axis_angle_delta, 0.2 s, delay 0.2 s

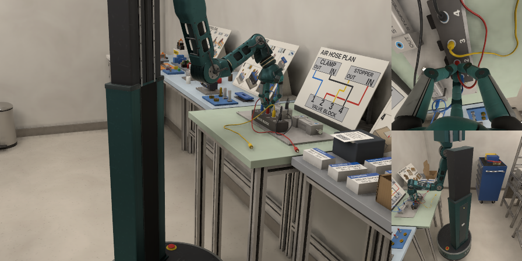R 294 318 87, -2 0 -100, -100 -1 2, 1, tips 0 -7 153, 8 5 153, -8 5 153. Base. Camera 759 -1366 535, -40 86 -31, 91 43 1

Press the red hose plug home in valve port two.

position: 0.0 0.0 0.0; gripper: 2.5; thumb: 0.0 -1.3 -0.1; index: 1.0 0.6 -0.1; middle: -1.0 0.6 -0.1
base: 0.0 0.0 0.0
